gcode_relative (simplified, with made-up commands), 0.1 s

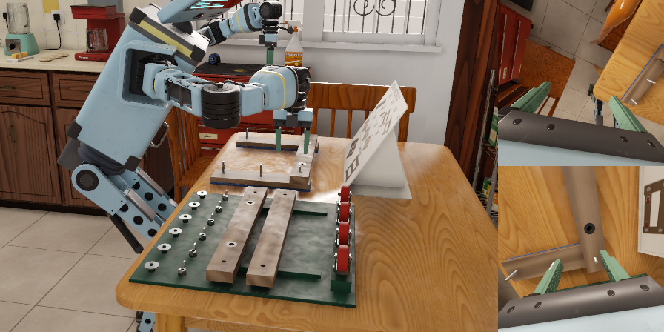R 480 -288 867, 1 0 -100, 98 -20 1, 70. L 449 377 1019, 0 0 -100, 0 -100 0, 110. Base. Camera 311 -1791 1338, 3 94 -33, 100 -2 2

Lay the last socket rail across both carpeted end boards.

T1 G91 G1 X-10.4 Y-25.8 Z0.1
